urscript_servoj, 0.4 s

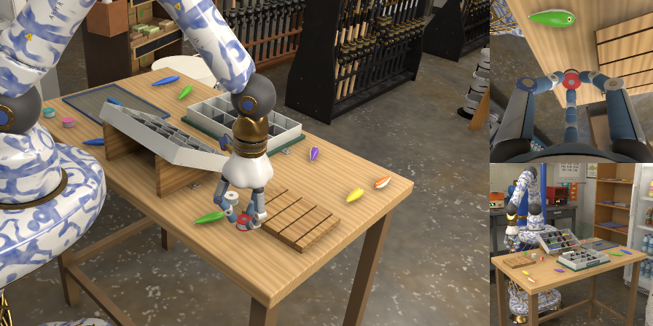R joints 36 29 -18 113 14 40 -17, 330 -326 66, 1 0 -100, 70 -72 0, 27, tips 0 -21 147, 19 11 147, -19 10 146. Torso joints 503. Base. Camera -226 -800 647, 64 56 -53, 68 -73 6
servoj([0.6282, 0.5038, -0.3108, 1.9709, 0.2453, 0.6984, -0.2920])
rq_move(207)
set_thumb([0.000, -0.021, 0.147])
set_index([0.019, 0.011, 0.147])
set_middle([-0.019, 0.010, 0.146])
set_torso([0.503])
set_base([0.000, 0.000, 0.0000])

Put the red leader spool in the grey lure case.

servoj([0.3826, 0.4145, -0.3288, 1.9732, 0.1932, 0.7826, 0.0233])
rq_move(234)
set_thumb([0.000, -0.011, 0.143])
set_index([0.006, 0.002, 0.141])
set_middle([-0.008, 0.004, 0.141])
